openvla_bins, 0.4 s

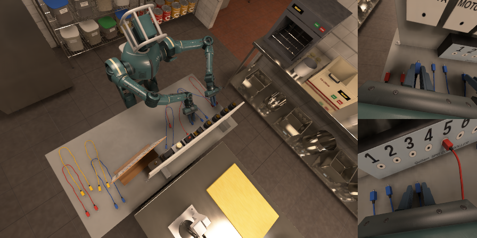R 107 13 1382, 21 88 42, -86 37 -34, 24. L 286 -129 1413, 26 86 43, -82 43 -36, 13. Base. Camera 1267, 19 -39 -90

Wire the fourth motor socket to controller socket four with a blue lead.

127 138 142 128 128 128 56 128 128 128 128 128 128 0 128 128 128
